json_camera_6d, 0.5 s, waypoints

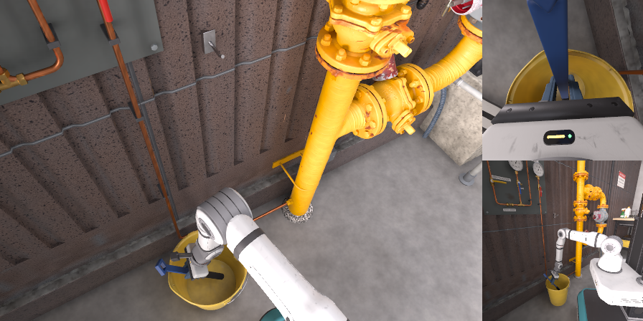R -187 387 1279, -41 58 71, -29 -82 50, 22. Camera 1568, 2 -54 -84
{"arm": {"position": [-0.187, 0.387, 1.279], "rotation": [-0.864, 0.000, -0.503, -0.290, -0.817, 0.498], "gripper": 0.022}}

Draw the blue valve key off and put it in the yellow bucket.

{"arm": {"position": [-0.183, 0.429, 1.345], "rotation": [-0.896, 0.045, -0.442, -0.288, -0.816, 0.501], "gripper": 0.001}}
